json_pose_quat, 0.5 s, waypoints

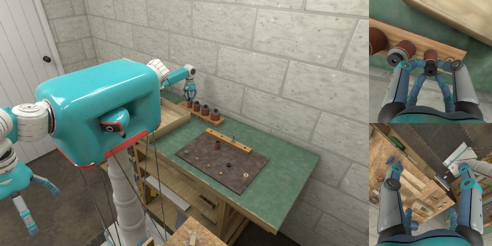R 298 -379 455, 1 -9 -100, 2 100 -9, 126, tips 0 -73 123, 72 0 123, 0 72 123, -72 0 123. L -161 740 105, 0 1 -100, -46 -89 0, 30, tips 0 22 124, 22 0 123, 0 -22 123, -22 0 124. Base. Camera 775 -360 901, -55 61 -58, 75 66 -1
{"right": {"position": [0.298, -0.379, 0.455], "rotation": [0.005, 0.010, 0.999, -0.044], "gripper": 0.126, "thumb": [0.000, -0.073, 0.123], "index": [0.072, 0.000, 0.123], "middle": [0.000, 0.072, 0.123], "ring": [-0.072, 0.000, 0.123]}, "left": {"position": [-0.161, 0.740, 0.105], "rotation": [0.002, -0.972, 0.237, 0.001], "gripper": 0.030, "thumb": [0.000, 0.022, 0.124], "index": [0.022, 0.000, 0.123], "middle": [0.000, -0.022, 0.123], "ring": [-0.022, 0.000, 0.124]}, "base": [0.000, 0.000, 0.000]}

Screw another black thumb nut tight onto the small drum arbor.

{"right": {"position": [0.298, -0.379, 0.454], "rotation": [0.005, 0.011, 0.999, -0.044]}, "left": {"position": [-0.162, 0.741, 0.105], "rotation": [0.003, -0.962, -0.274, -0.002], "middle": [0.000, -0.021, 0.123], "ring": [-0.022, 0.000, 0.123]}}
